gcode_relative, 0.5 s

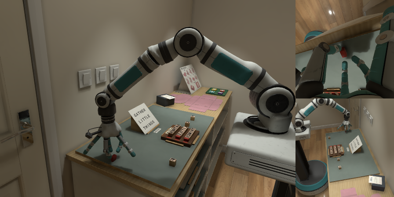R 639 179 58, -11 0 -99, 28 -96 -3, 42, tips 0 -29 147, 113 -36 129, 17 23 146, -17 24 147, -112 -36 130. Base. Camera 131 809 566, 45 -85 -30, -88 -47 3

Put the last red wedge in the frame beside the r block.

G91 G1 X-0.6 Y-0.2 Z-6.1 A-0.2 B0.0 C0.4 S32.7
M100 (thumb) 0.0 6.1 0.0
M100 (middle) -3.2 -3.6 -0.1
M100 (ring) 2.8 -4.5 0.0
